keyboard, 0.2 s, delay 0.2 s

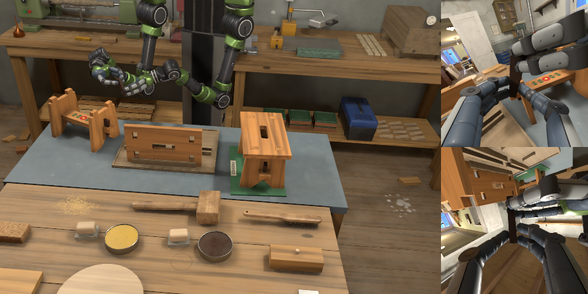R -403 765 1578, 77 6 -63, 64 -12 76, 10, tips 0 -16 145, 12 12 147, -12 11 147. L -373 809 1569, -61 8 -79, -71 38 59, 10, tips 0 13 144, 12 -15 146, -12 -13 146. Base. Camera 1882, 2 57 82, 100 -4 0

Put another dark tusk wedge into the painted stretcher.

R> x10 thumb 0 8 -6 index 0 -6 -4 middle 0 -7 -4 L> x10
